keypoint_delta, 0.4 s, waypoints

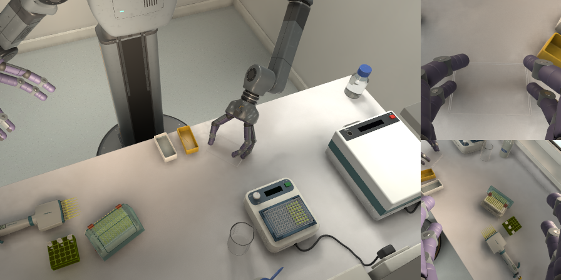R -413 737 591, 70 63 -34, -21 -27 -94, 151, tips 22 -87 176, 22 87 176, -22 87 176, -22 -87 176. L 124 1086 734, -36 72 -60, -85 1 52, 74, tips 22 54 177, 22 -39 175, -22 -62 177, -22 66 176. Camera 1123, 5 82 57, 100 -6 0

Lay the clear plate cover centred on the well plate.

R501500499500500500500501500 L500489500482500511519501489t500504499i500482500m500506499r500488499
